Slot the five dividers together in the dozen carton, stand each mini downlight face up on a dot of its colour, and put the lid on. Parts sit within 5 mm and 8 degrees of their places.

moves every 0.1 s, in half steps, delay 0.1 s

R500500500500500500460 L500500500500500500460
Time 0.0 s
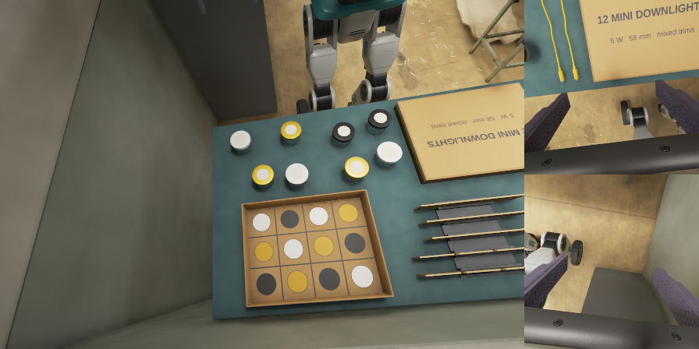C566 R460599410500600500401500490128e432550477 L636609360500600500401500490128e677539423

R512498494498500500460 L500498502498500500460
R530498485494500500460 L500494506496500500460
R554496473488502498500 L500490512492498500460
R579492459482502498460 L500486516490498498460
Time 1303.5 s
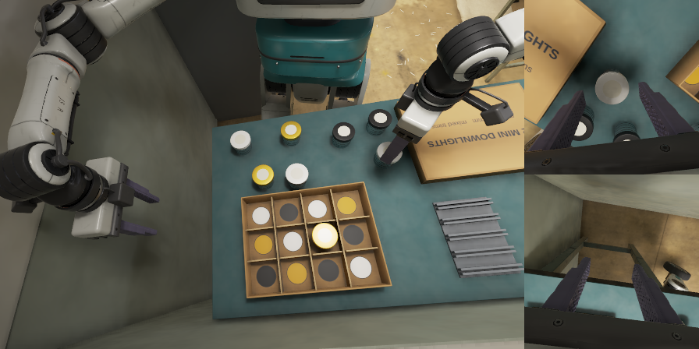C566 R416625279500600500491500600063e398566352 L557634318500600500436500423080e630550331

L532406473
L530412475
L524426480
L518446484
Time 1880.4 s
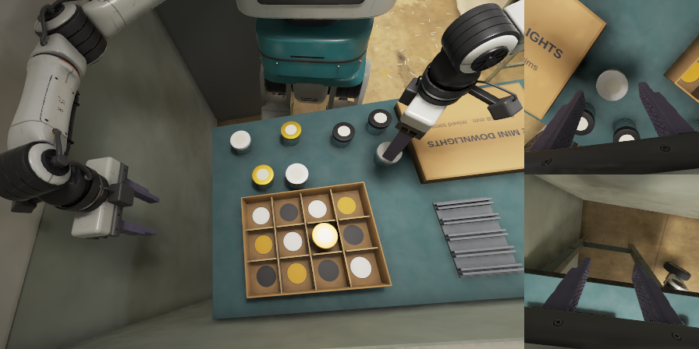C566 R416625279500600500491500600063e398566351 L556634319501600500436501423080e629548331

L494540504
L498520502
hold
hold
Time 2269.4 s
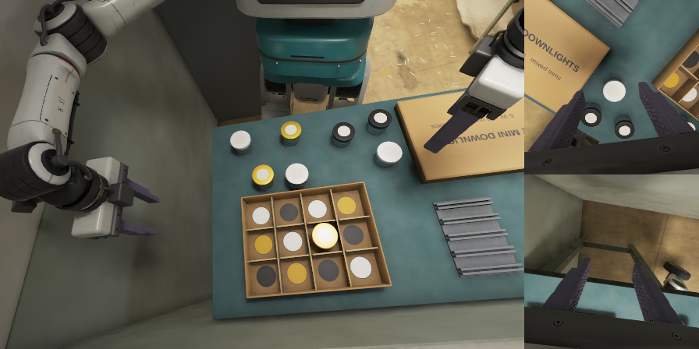C566 R416625279500600500491500600063e398566352 L566606311500600500436500423080e635546340

hold
hold
hold
L494516504
L486532510
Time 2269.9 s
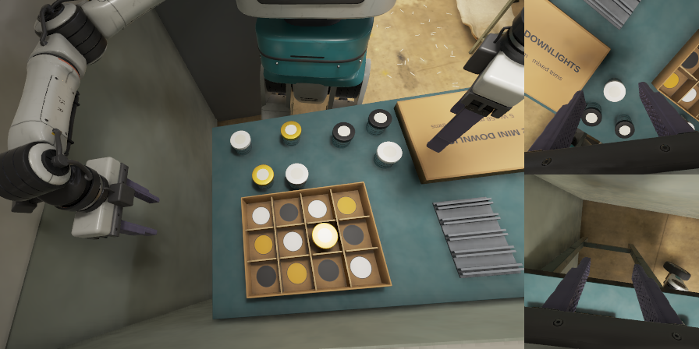C566 R416625279500600500491500600063e398566352 L566606310500600500436500423080e635545340

L478552518
L472570524
L466584527e482504472
L464592529e475504464
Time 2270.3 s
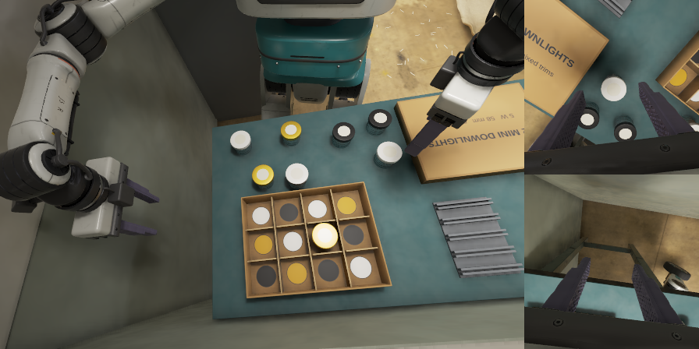C566 R416625279500600500491500600063e398566352 L561619315500600500436500423080e633547337

L472586524e475510464
L480574518e481514470
L488556510
L494538504
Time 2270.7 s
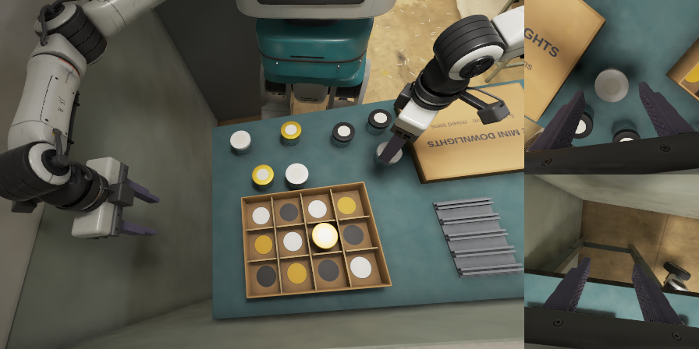C566 R416625279500600500491500600063e398566352 L555637319500600500436500423080e627548329

L498520500e500516494
hold
hold
hold
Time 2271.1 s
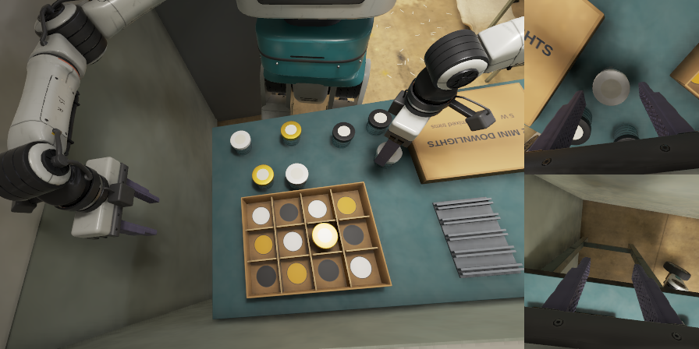C566 R416625279500600500491500600063e398566352 L555641320500600500436500423080e626551327

L504484496
L510466492
L518446486
L524430482
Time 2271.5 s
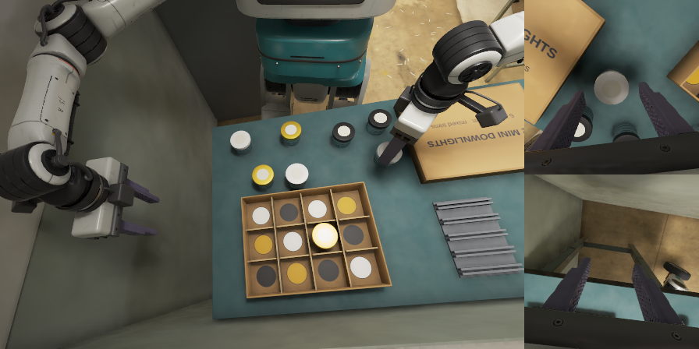C566 R416625279500600500491500600063e398566351 L556636318500600500436500423080e628551329

L530414475
L532406473
L530412475e514484528
L526426480e508482520
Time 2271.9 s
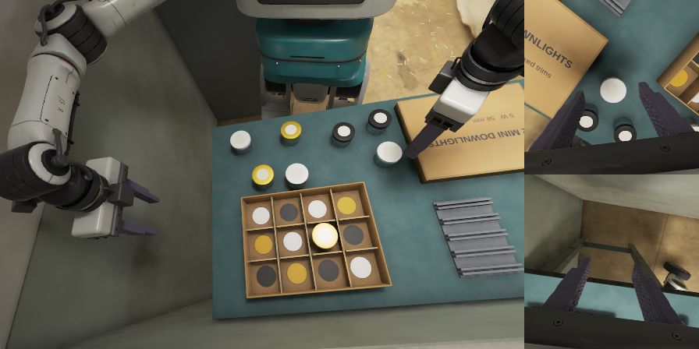C566 R416625279500600500491500600063e398566352 L563617313499600500436499423080e634549337

L518446486
L512464490
L506482494
hold
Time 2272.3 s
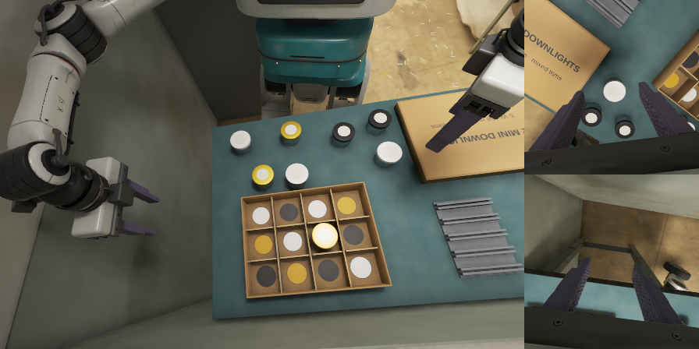C566 R416625279500600500491500600063e398566352 L566606310500600500436500423080e635547340

hold
hold
L494516506
L486532512
L478552518
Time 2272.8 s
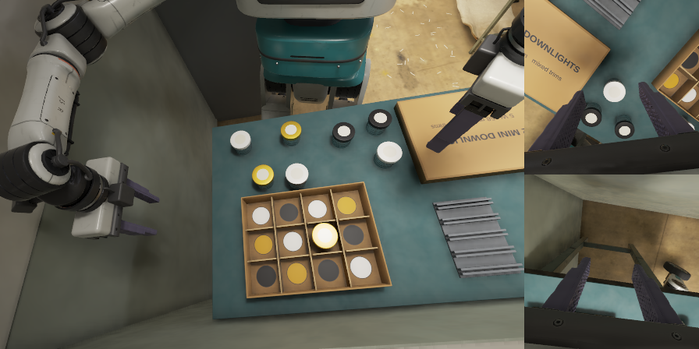C566 R416625279500600500491500600063e398566352 L566607311500600500436500423080e635546340

L470570525
L466586529e482504472
L464592529
L470584525
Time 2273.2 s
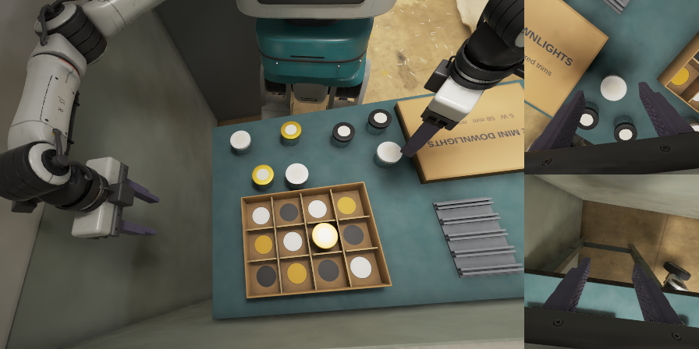C566 R416625279500600500491500600063e398566352 L560622316501600500436500423080e632548335

L478574518
L488556510
L494538504
L498520502
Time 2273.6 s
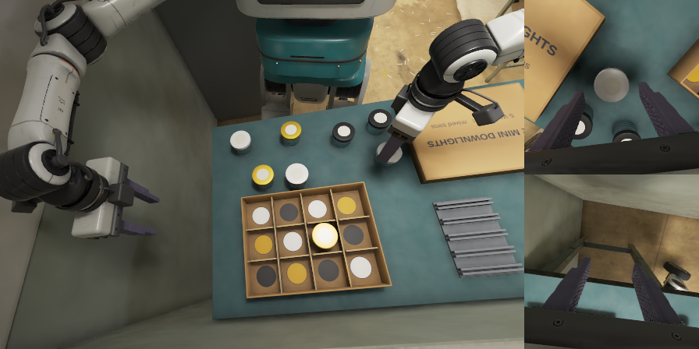C566 R416625279500600500491500600063e398566352 L555638320501600500436500423080e627551328

L500506500
hold
hold
L506484494
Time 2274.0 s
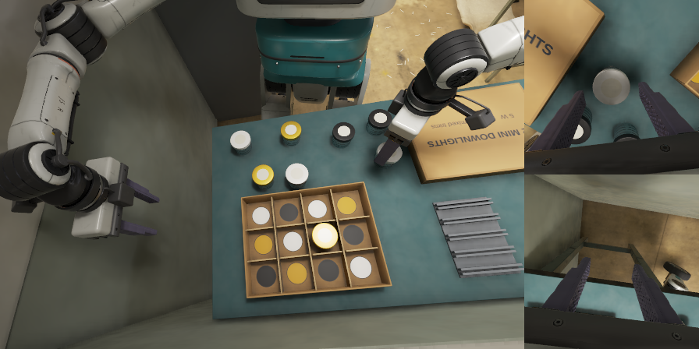C566 R416625279500600500491500600063e398566352 L555641320500600500436500423080e626552327

L512466490
L518446486e521484530
L524430482e525482536
L528414476e527486538
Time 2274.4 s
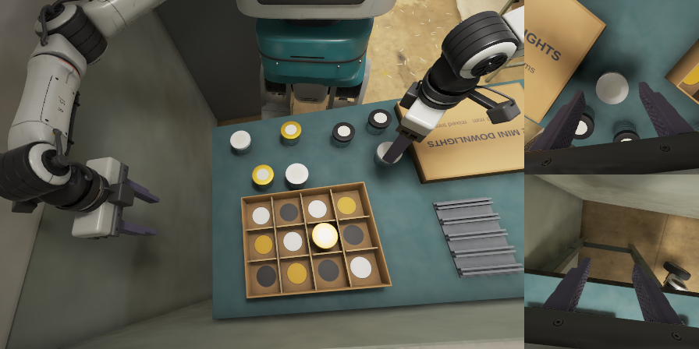C566 R416625279500600500491500600063e398566352 L558632317500600500436500423080e630550331

L532406473e521488534
L530412475e516488528
L524426480e508488518
L518446486
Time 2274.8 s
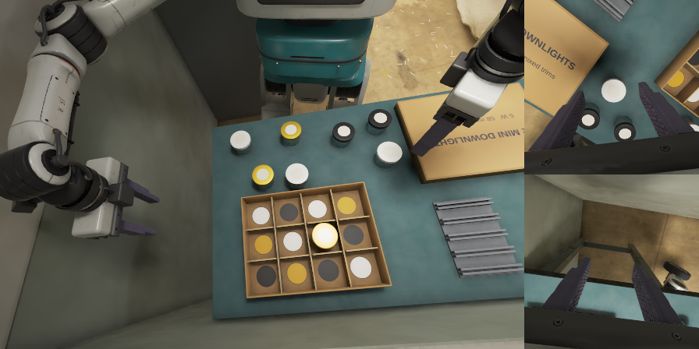C566 R416625279500600500491500600063e398566352 L564612312499600500436499423080e635548339

L512464490
L506482494
hold
L500500500
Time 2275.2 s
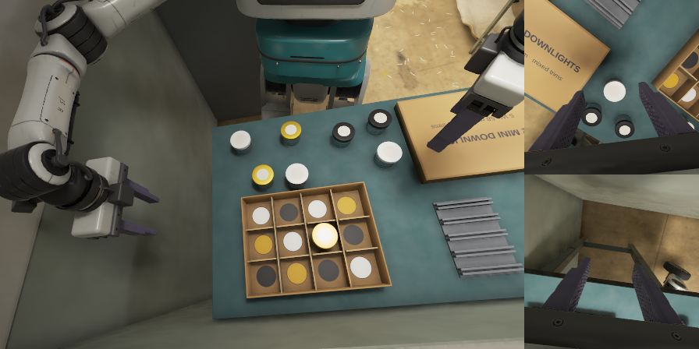C566 R416625279500600500491500600063e398566352 L566606310500600500436500423080e635546340

hold
L500504500
L494516504
L486532510
L478552518
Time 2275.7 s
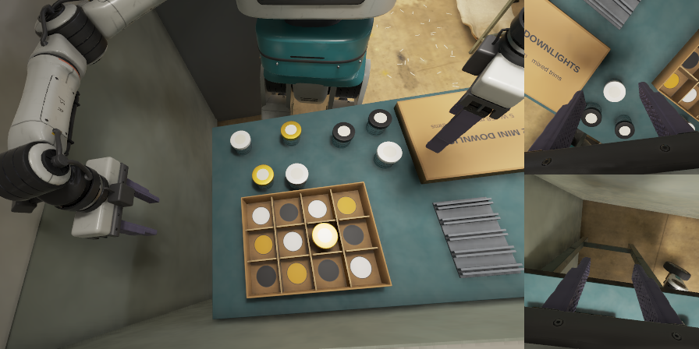C566 R416625279500600500491500600063e398566351 L566607311500600500436500423080e635546340

L470570525
L466584529e482504472
L467592531e475504466
L470586525e477510464
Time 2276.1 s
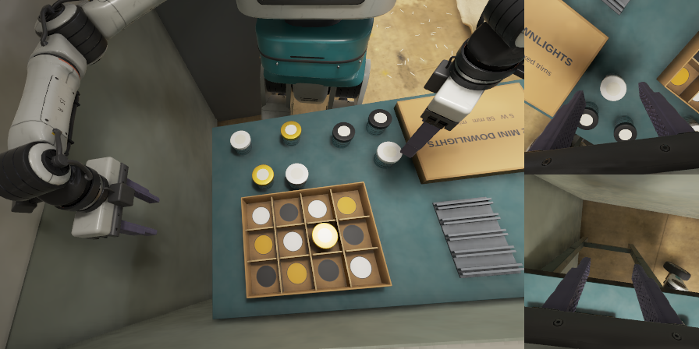C566 R416625279500600500491500600063e398566351 L560622316501600500436500423080e632548335

L478574518e479514468
L488556510
L494538504
L498520500
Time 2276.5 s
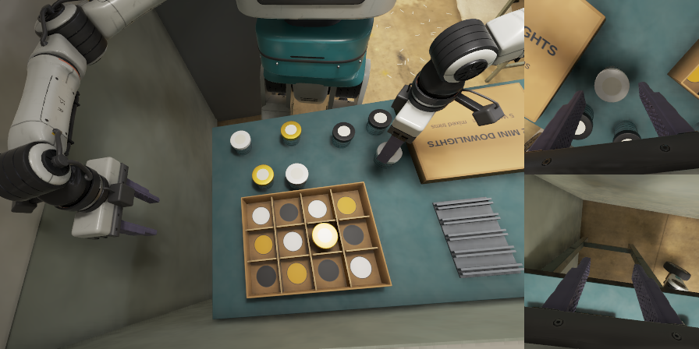C566 R416625279500600500491500600063e398566351 L555638320500600500436500423080e627550328

L500506500
hold
hold
L504484496
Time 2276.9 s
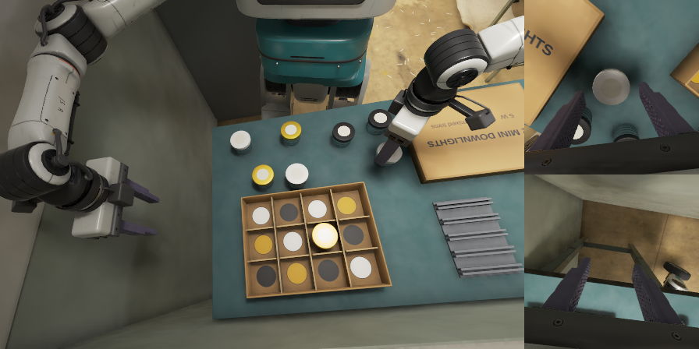C566 R416625279500600500491500600063e398566351 L555641320500600500436500423080e626551327

L510466492
L518448486
L524430480
L530414475e527484540
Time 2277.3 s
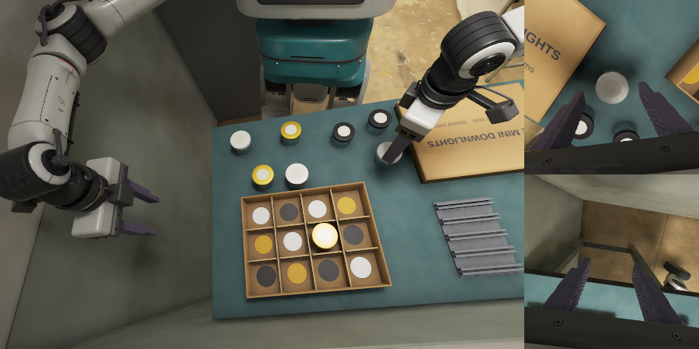C566 R416625279500600500491500600063e398566352 L558632318500600500436500423080e629550331

L532406473e523480538
L530412475
L526424480
L520444484
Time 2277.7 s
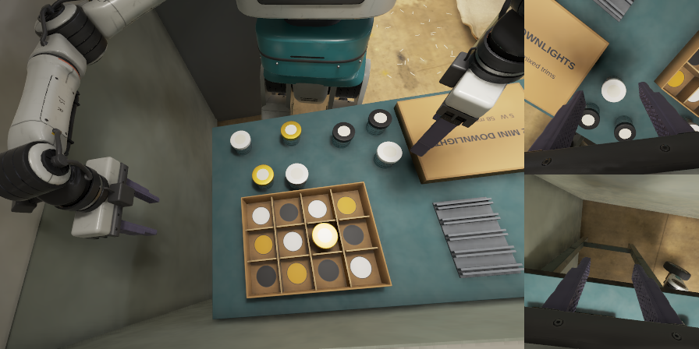C566 R416625279500600500491500600063e398566352 L564613312499600500436499423080e634547339

L512464490
L506484494
hold
L500500500
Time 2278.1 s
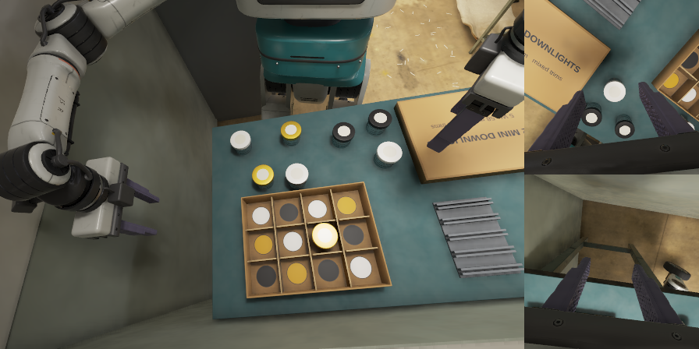C566 R416625279500600500491500600063e398566352 L567606310500600500436500423080e635546341

hold
L498502502
L494514504
L486532510
L478554518
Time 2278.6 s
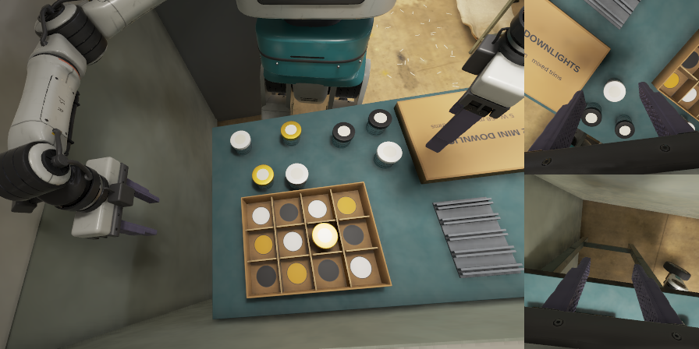C566 R416625279500600500491500600063e398566352 L566607311500600500436500423080e635546340

L470570525
L466584529e482502472
L465592531e477500466
L470586525
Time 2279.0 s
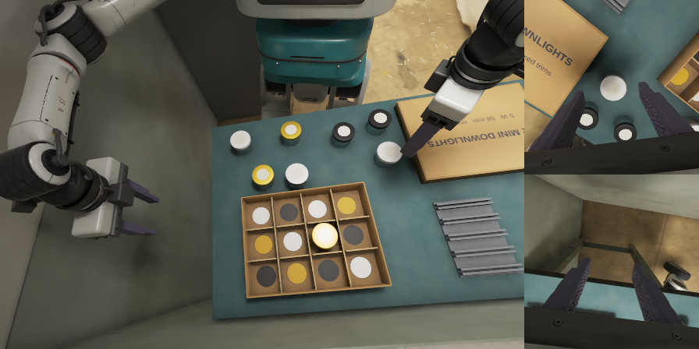C566 R416625279500600500491500600063e398566351 L560622316501600500436500423080e632547335

L480574518
L488556510
L494538504
L498520500
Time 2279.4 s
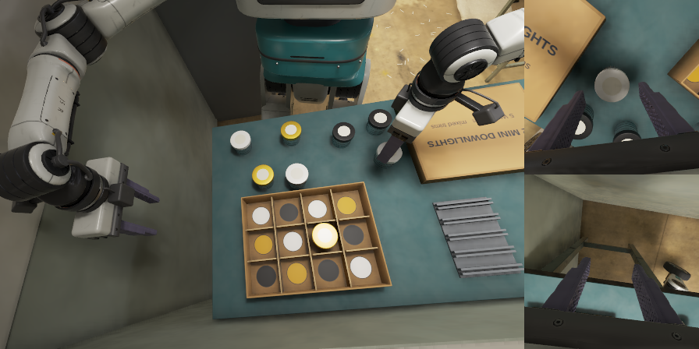C566 R416625279500600500491500600063e398566351 L555638320500600500436500423080e627550328

L500506500
hold
hold
L504484496
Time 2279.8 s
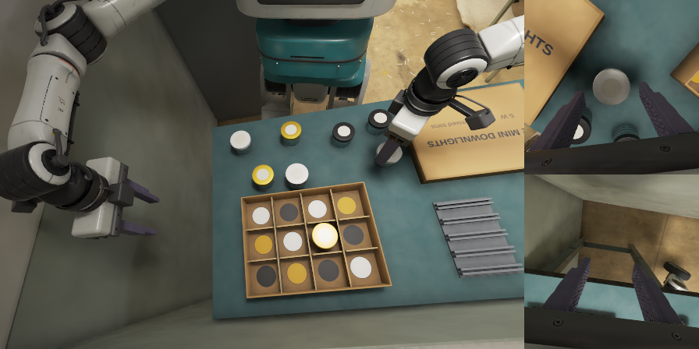C566 R416625279500600500491500600063e398566351 L555641320500600500436500423080e626551327

L510466490
L518446486
L524430482
L530414475e527484540
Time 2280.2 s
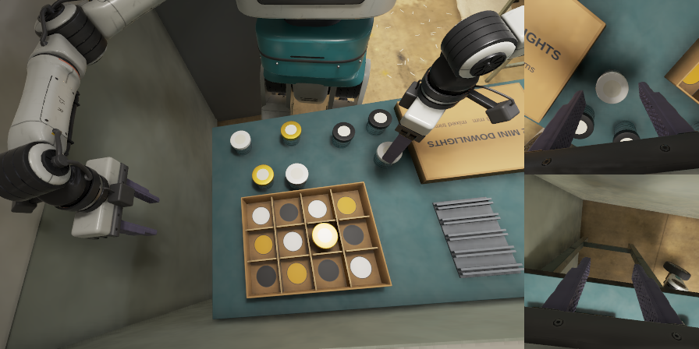C566 R416625279500600500491500600063e398566352 L558632318500600500436500423080e629550331

L532406473e523482538
L530412475e514486528
L526426480
L518446484
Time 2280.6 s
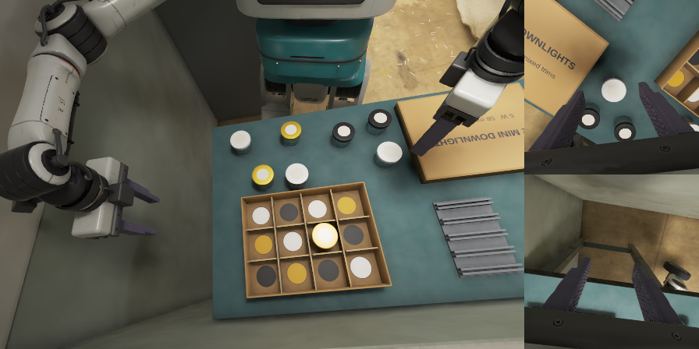C566 R416625279500600500491500600063e398566352 L564612312499600500436499423080e634547339

L512464490
L506482494
hold
L500500500
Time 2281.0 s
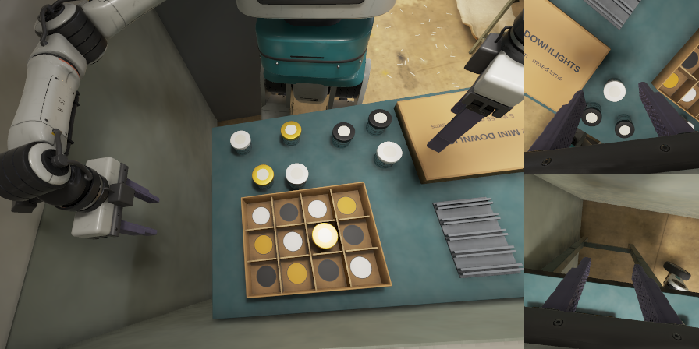C566 R416625279500600500491500600063e398566352 L566606310500600500436500423080e635546340

hold
L498502502
L494516504
L488532510
L478552518
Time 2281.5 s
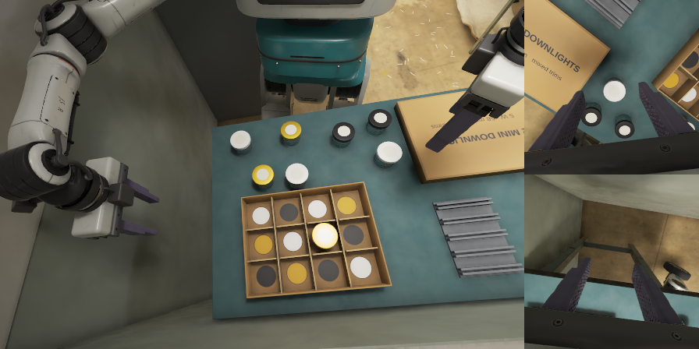C566 R416625279500600500491500600063e398566352 L566607311500600500436500423080e635546340

L470570525e488502480
L466586529e482502472
L464592529e477506464
L470586525e473512462
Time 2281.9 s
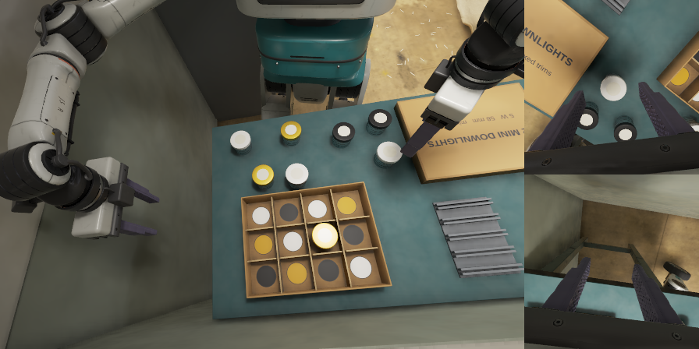C566 R416625279500600500491500600063e398566351 L560622316501600500436500423080e632547335

L478574518e479512468
L488556510
L494538504
L498520502
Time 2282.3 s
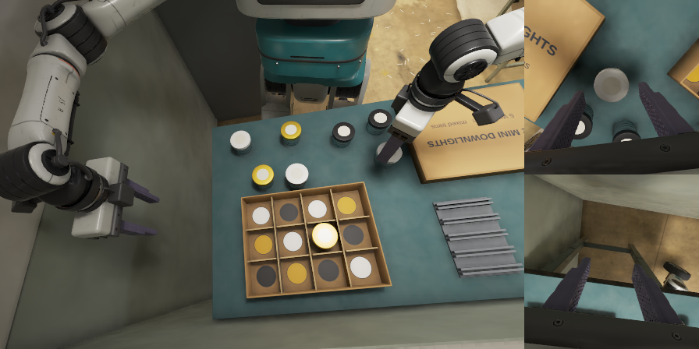C566 R416625279500600500491500600063e398566351 L555638320500600500436500423080e626549328

L500506500
hold
hold
L506484496
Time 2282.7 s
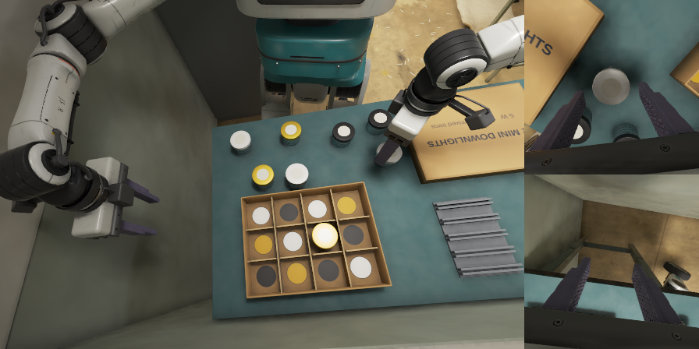C566 R416625279500600500491500600063e398566351 L555641320500600500436500423080e626550327

L512466492
L518446484
L524430480
L528414476
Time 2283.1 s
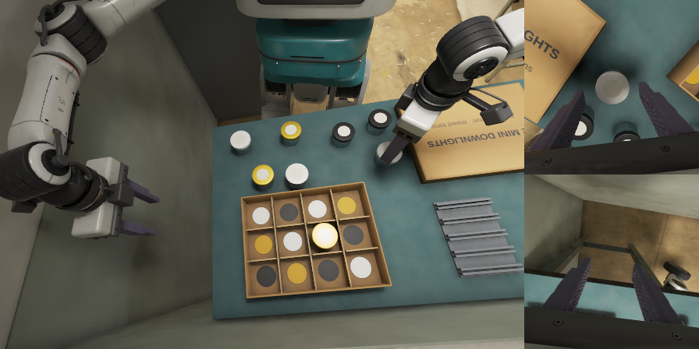C566 R416625279500600500491500600063e398566352 L557634318500600500436500423080e629549331

L530406473
L530412475e517484530
L526426480e508484520
L520446486e504488512
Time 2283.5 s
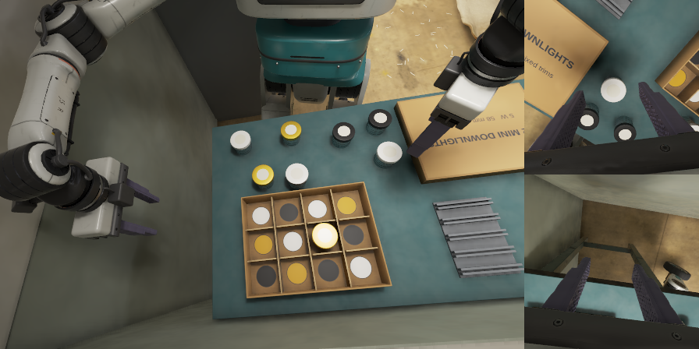C566 R416625279500600500491500600063e398566352 L563615313499600500436499423080e634547339

L512464490
L506482494
L502494498
hold
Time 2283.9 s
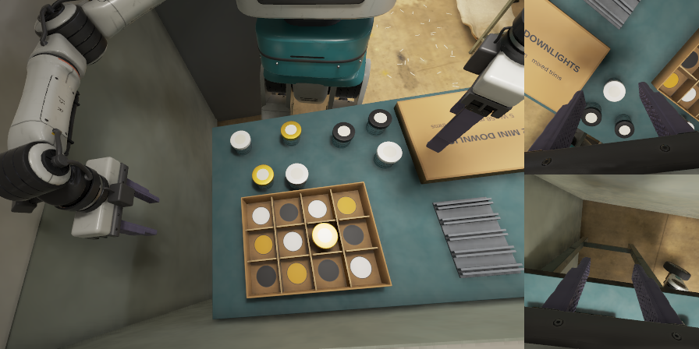C566 R416625279500600500491500600063e398566352 L566606310500600500436500423080e635545341

hold
L494516504
L486534510
L478554518
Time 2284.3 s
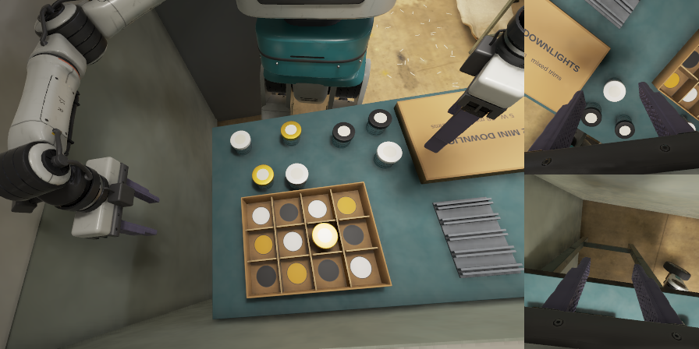C566 R416625279500600500491500600063e398566352 L566608311500600500436500423080e635546340

L470570525
L466584529
L464592529e475504464
L470586525e473504464
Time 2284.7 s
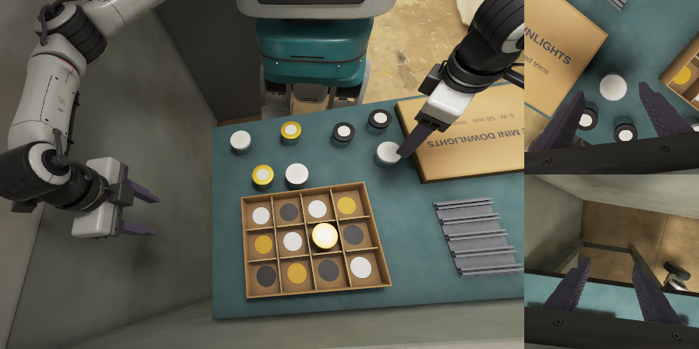C566 R416625279500600500491500600063e398566352 L559624316501600500436500423080e632547335

L478574518
L488556510
L496538504
L498520502
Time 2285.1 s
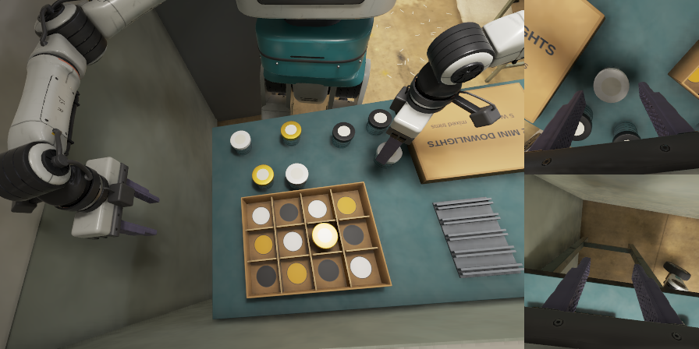C566 R416625279500600500491500600063e398566352 L555639320500600500436500423080e626549328

hold
L500500500
hold
L502496498
L506484496
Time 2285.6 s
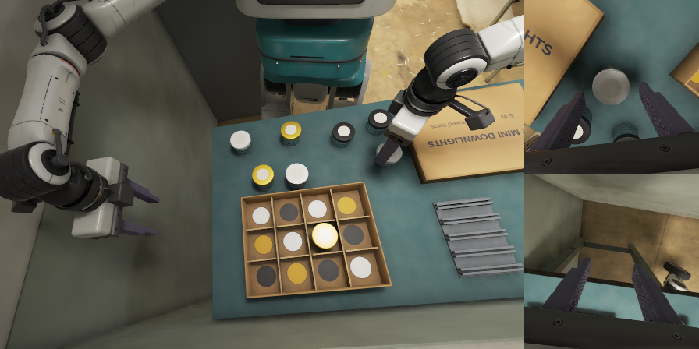C566 R416625279500600500491500600063e398566352 L555641320500600500436500423080e626550327

L510468492
L516448486
L524430480
L530414475
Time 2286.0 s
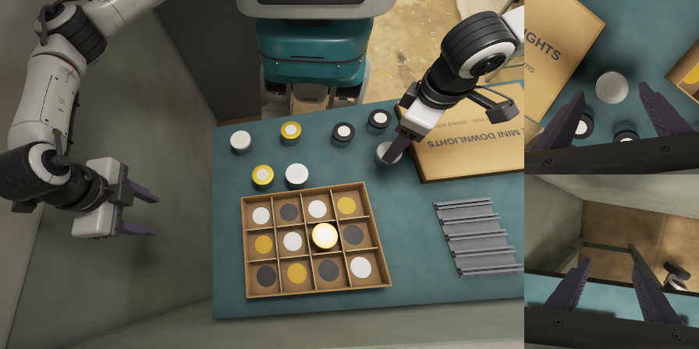C566 R416625279500600500491500600063e398566352 L558632318500600500436500423080e629549331

L532406473
L530412475
L526426480
L518446484
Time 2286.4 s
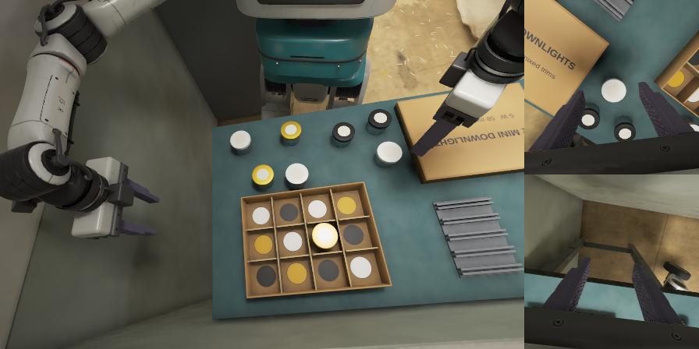C566 R416625279500600500491500600063e398566352 L564613312499600500436499423080e634548339

L512464490
L506482496
L502494498
hold
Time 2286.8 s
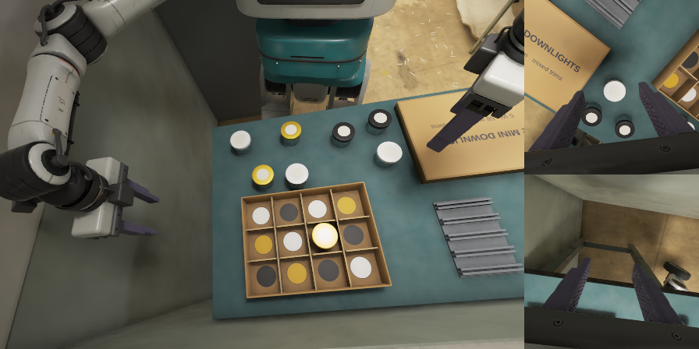C566 R416625279500600500491500600063e398566352 L566606310500600500436500423080e635547340

hold
L494516504
L486532510
L476552518e494498490
L470570525
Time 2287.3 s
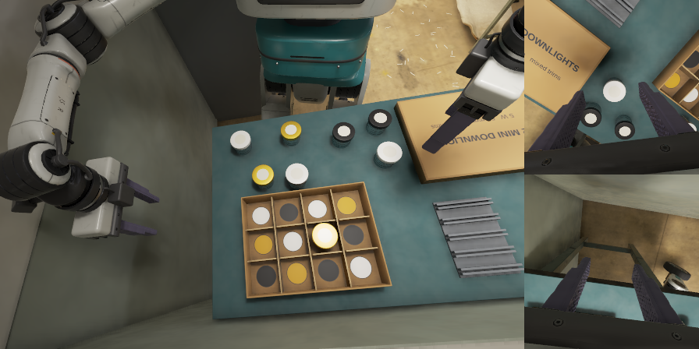C566 R416625279500600500491500600063e398566352 L565609311500600500436500423080e635547339

L466584529
L466592529
L472586524
L478574518e477512468
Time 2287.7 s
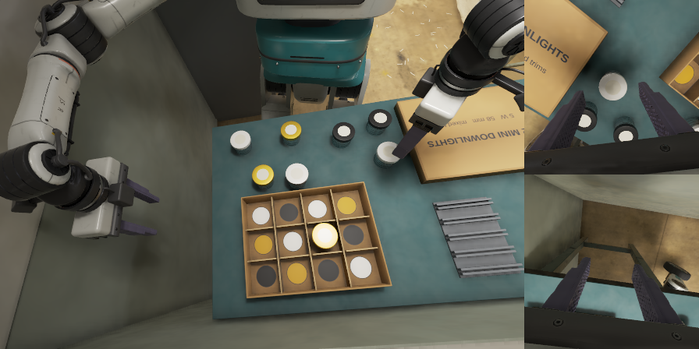C566 R416625279500600500491500600063e398566351 L558627317501600500436500423080e630548333

L488556510e484508478
L494540504
L498520502
L500506500
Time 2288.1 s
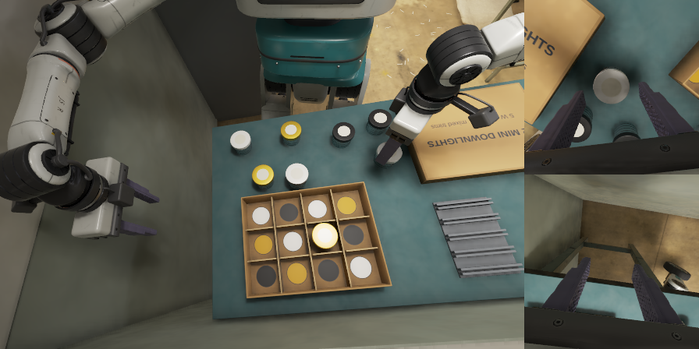C566 R416625279500600500491500600063e398566351 L555640320500600500436500423080e626551327

hold
hold
L504484496
L510466490
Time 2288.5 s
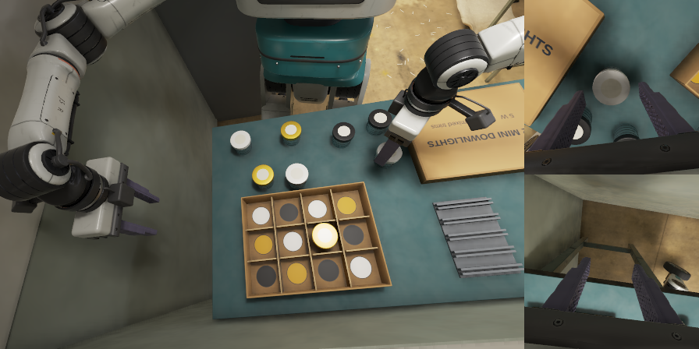C566 R416625279500600500491500600063e398566352 L555641320500600500436500423080e626551327

L518446486
L524430482
L530414475
L532406473e521484536
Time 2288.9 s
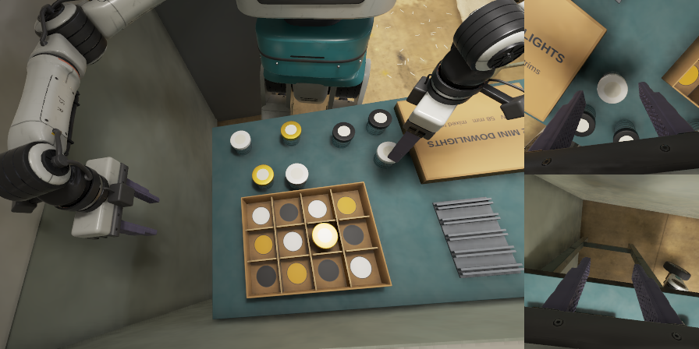C566 R416625279500600500491500600063e398566352 L559627316500600500436500423080e631550333

L530412475e517482530
L526424480
L520444486
L512464490
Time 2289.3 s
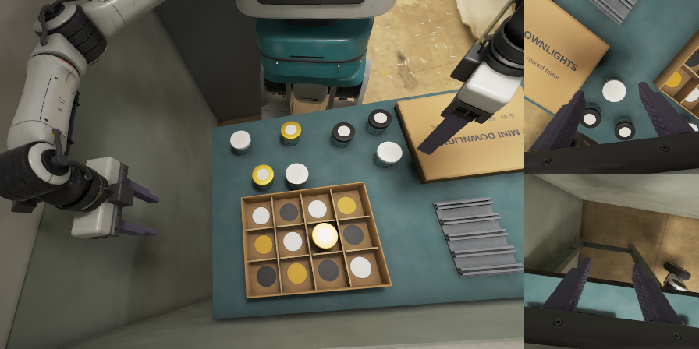C566 R416625279500600500491500600063e398566352 L565609311499600500436499423080e635547340

L506484494
hold
hold
L500500500
L498502500
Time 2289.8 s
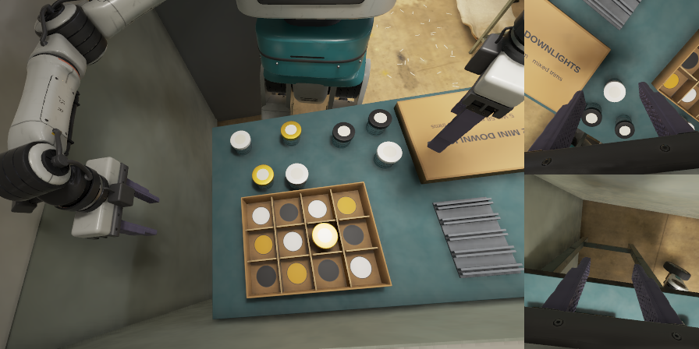C566 R416625279500600500491500600063e398566352 L567606310500600500436500423080e635546340

L492514504
L486532512
L478554518
L470570525
